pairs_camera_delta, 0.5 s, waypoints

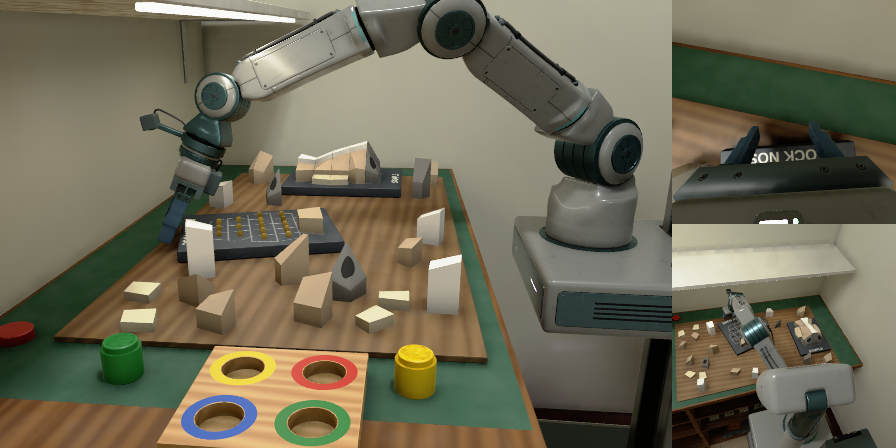R -267 5 979, -43 88 19, -18 -29 94, 70. Base. Camera 334, 0 -95 -30

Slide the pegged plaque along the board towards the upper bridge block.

position x=+35 y=+3 z=+6 rotation rx=+0.2 ry=+0.6 rz=-0.2 | base forward=+0 left=+0 turn_left=+0.0
